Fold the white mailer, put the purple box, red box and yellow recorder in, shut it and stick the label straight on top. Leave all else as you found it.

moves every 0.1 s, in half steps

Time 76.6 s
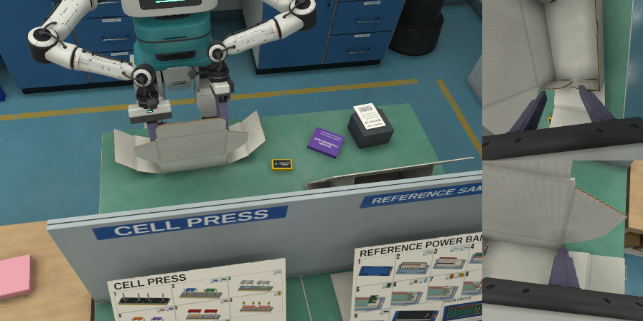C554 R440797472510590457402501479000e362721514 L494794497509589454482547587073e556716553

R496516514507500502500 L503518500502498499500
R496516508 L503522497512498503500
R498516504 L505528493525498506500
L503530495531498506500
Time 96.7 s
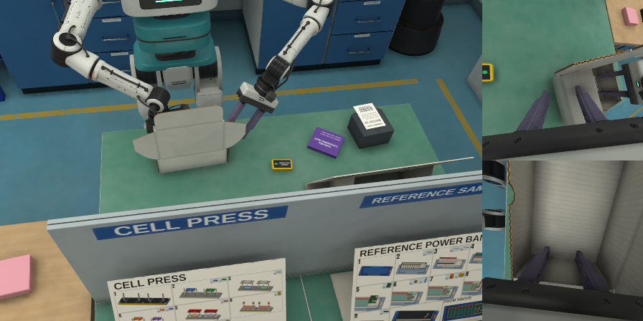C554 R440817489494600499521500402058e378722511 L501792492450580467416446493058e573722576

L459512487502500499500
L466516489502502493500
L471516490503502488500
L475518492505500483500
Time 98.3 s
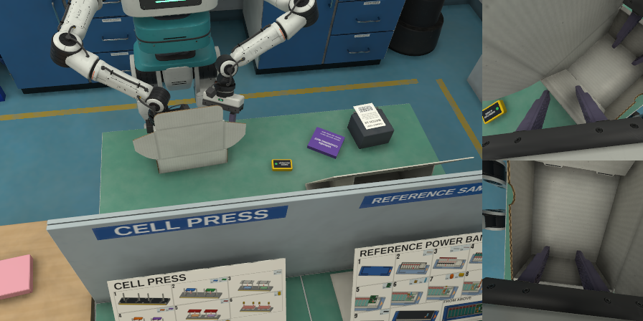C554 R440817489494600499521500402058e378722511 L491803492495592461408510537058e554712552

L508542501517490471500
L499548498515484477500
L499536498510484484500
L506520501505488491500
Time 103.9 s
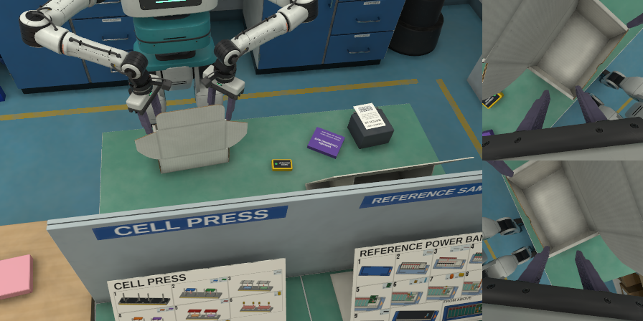C554 R437786494509600502464505407058e360707515 L490786507491600497415494552058e555708554

hold
L500500500502500499500
hold
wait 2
L500502500
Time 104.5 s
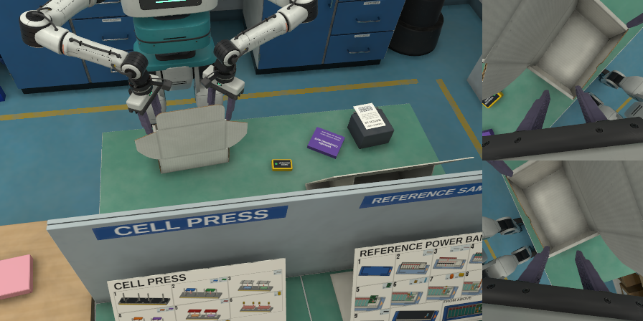C554 R437786494508600502464505407058e360707515 L490786507492600498415494552058e555708553

R498500501 L500502503
hold
hold
hold
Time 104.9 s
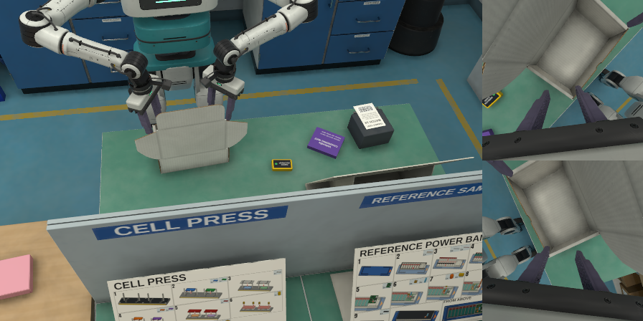C554 R437786494508600502464505407058e360707515 L490786507492600498415494552058e555708553

R488498510500502500500e485490507 L524504501500500500540
R472496520500506500500 L551508500500500500540
R461494528501512502500 L581512499500498500540e541504542
R457494532501520502500 L603514497502498499540e546504551
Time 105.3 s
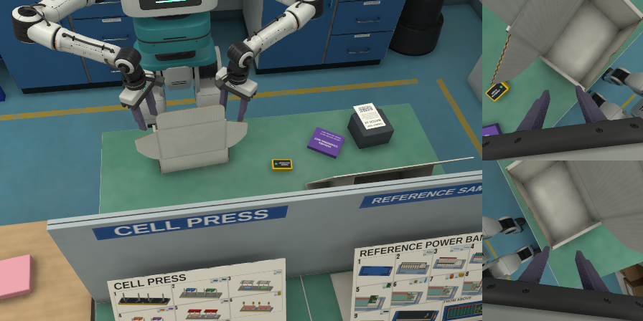C554 R432785498508600502459505409058e355705517 L500787507492600498415494552058e561709559

R449492536501530504500 L614514496500498497540e545510553
R443488541501536504500 L618514497500498497540e541508554
R443488541503542503500 L620512496500496497532
R444490539504546505500 L618510497501496494500
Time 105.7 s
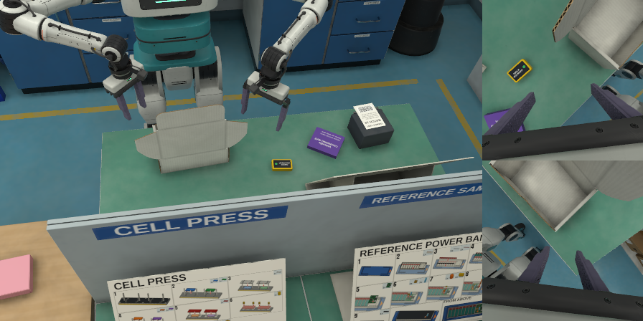C554 R418782507506600500433504426058e343703524 L529790506493600498413495550128e570711571

R448488537502548506500 L618510497501496494500
R450488537502550506500 L620512496501494494500
R449488538502550506500 L620512496501494494500
R448488537504548505500 L618512497501496494500e508500517
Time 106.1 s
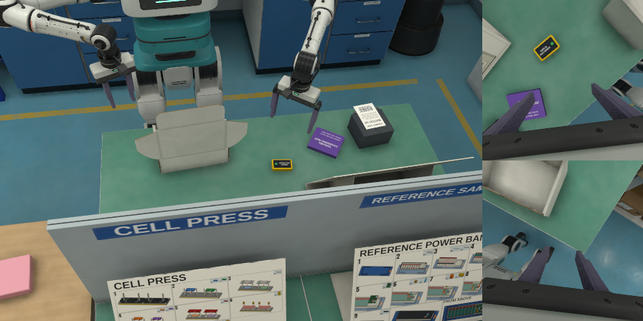C554 R409780514503600499413502451058e334703531 L552793506496600499412497547128e574714578

R451492534503540503500 L618510497501496494500
R454498532503532503500e466502538 L619510495501496494500
R463506527503526503500 L613520497502496496500
R472512520501520502500 L602526496
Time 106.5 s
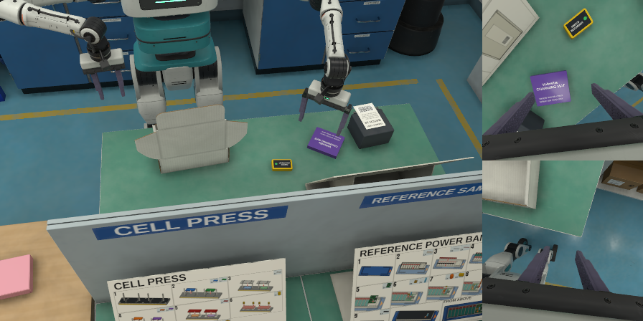C554 R398780522501600500403501477058e326704539 L580796505498600500410498544128e574715579

R480520513501512502500 L570534498499498496500
R488522510 L537536498
R494516505 L513524497
hold
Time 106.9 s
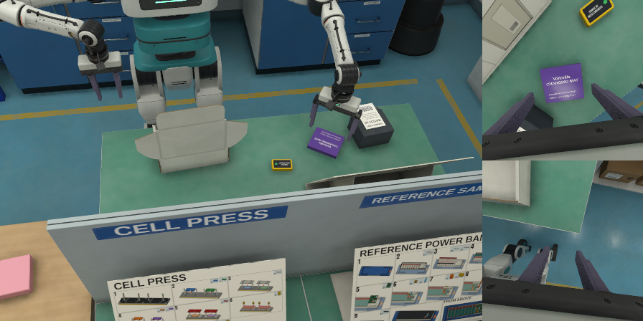C554 R396783523501600500402501481058e323706542 L588802505500600500410500544128e573718577

hold
L500500500
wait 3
L499498498
hold
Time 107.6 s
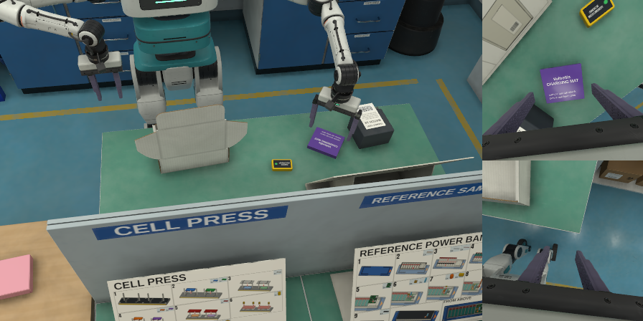C554 R396783523500600500402500481058e323706542 L588802505500600500410500544128e573718577

hold
hold
L500520500
L499538498
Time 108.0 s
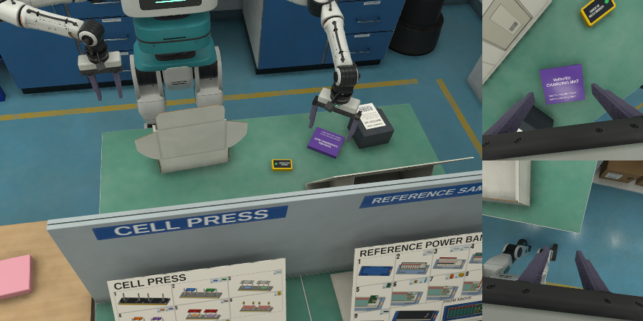C554 R396783523500600500402500481058e323706542 L587805505500600500410500544128e573719577

L496550498
L496552498e493516485
L496550498
R500500500 L499542498
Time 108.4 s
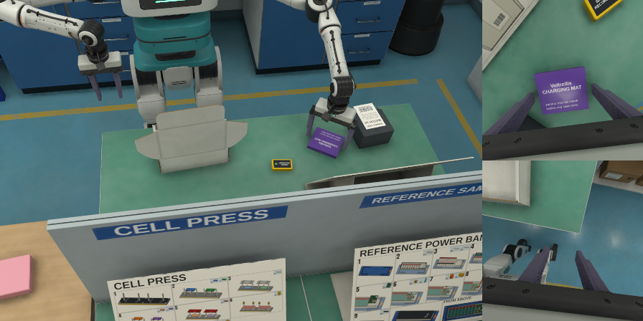C554 R396783523500600500402500481058e323706542 L587815504500600500410500544128e572723574

L499524498
L499508498
hold
hold
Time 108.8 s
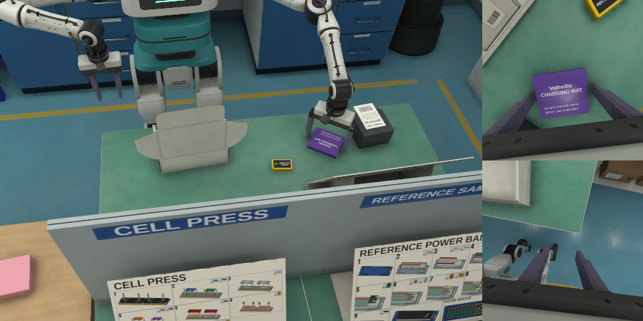C554 R396783523500600500402500481058e323706542 L586817504500600500410500544128e571724573

L501500502500500500460
L501500502500500500460
L500498500500500500460
L500498500500500500460
